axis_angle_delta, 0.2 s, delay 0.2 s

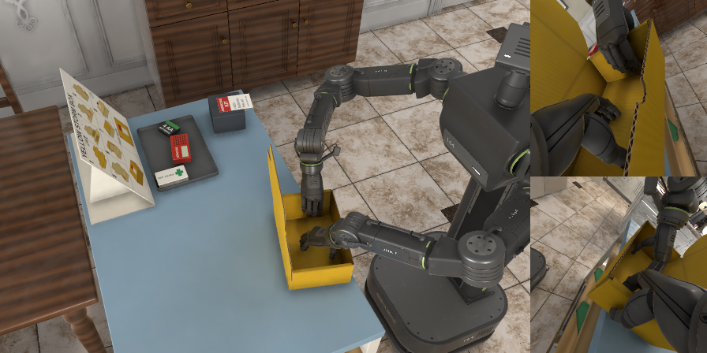R 515 -116 855, -4 -16 -99, 28 95 -17, 23, tips 13 33 102, 17 68 105, 3 69 104, -11 69 102, -23 68 92. L 565 29 837, -2 4 -100, -50 86 4, 61, tips 12 -3 104, 18 -75 105, 3 -78 106, -10 -76 102, -23 -77 91. Base. Camera 1000 731 2046, -24 -62 -74, -93 37 -1

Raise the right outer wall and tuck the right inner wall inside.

right position: 0.0 -0.4 -0.6; rotation: 0.97 -0.23 0.01 11.1; gripper: 0.3; thumb: 0.4 2.4 -1.4; index: 0.0 -1.1 -0.1; middle: 0.0 -1.0 -0.1; ring: 0.0 -0.5 0.0; little: 0.0 -0.2 0.0
left position: 0.1 0.1 -0.8; rotation: 0.74 0.68 -0.01 1.5; gripper: 6.2; thumb: 0.0 -0.1 0.0; index: 0.0 0.0 0.0; middle: 0.0 -0.2 0.1; ring: 0.0 0.0 0.0; little: -0.1 0.0 -0.1
base: 0.0 0.0 0.0
